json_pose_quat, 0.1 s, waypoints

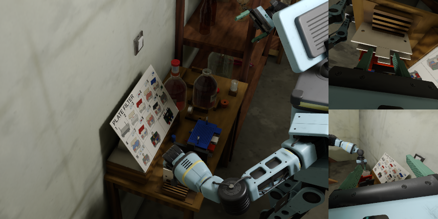R 393 -169 577, 47 88 -7, 81 -40 43, 110. L 461 330 137, 2 -39 -92, 100 7 0, 50. Base. Camera 67 1290 1544, 31 -64 -71, -90 -44 0
{"right": {"position": [0.393, -0.169, 0.577], "rotation": [0.215, -0.528, -0.506, -0.647], "gripper": 0.110}, "left": {"position": [0.461, 0.330, 0.137], "rotation": [0.144, 0.669, 0.716, -0.136], "gripper": 0.050}, "base": [0.000, 0.000, 0.000]}

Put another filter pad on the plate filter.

{"right": {"position": [0.393, -0.170, 0.578], "rotation": [0.214, -0.529, -0.505, -0.648]}, "left": {"position": [0.460, 0.328, 0.129], "rotation": [0.144, 0.667, 0.718, -0.136]}}
